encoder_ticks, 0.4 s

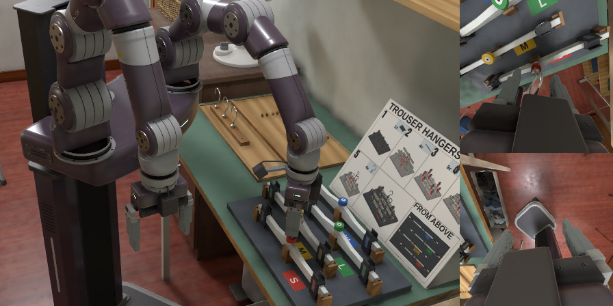R joints 20 10 16 131 0 23 11, 310 -279 211, 0 0 -100, -52 -85 0, 94. L joints -26 42 26 69 -1 43 41, 492 -16 136, 0 1 -100, 25 -97 -1, 56. Torso joints 763. Base. Camera 780 -980 931, -36 76 -53, 89 46 6
2274,2157,2234,3538,2051,2313,2178,94,1758,2525,2339,2837,2042,2540,2510,56,763,0,0,2048

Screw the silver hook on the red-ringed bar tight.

2274,2157,2234,3538,2051,2313,2178,94,1760,2526,2337,2835,2049,2544,3056,56,763,0,0,2048
